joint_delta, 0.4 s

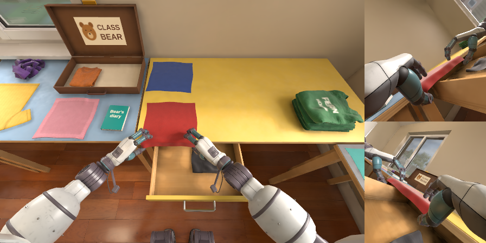R joints 8 37 -30 118 6 2 14, 498 -43 733, 57 48 -67, 51 43 74, 59, tips 21 18 154, 30 98 155, 5 98 155. L joints 0 46 -17 115 -11 14 41, 495 179 734, 57 -48 -67, -51 43 -75, 60, tips 21 -18 153, 30 -98 155, 6 -98 154. Torso joints 465. Base. Head 0 58. Camera 193 0 1409, 53 0 -85, 0 -100 0

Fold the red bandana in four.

R486498510505498526497501t500500500i500499500m500500500 L483492518508501516492500t500500500i500500500m500500500
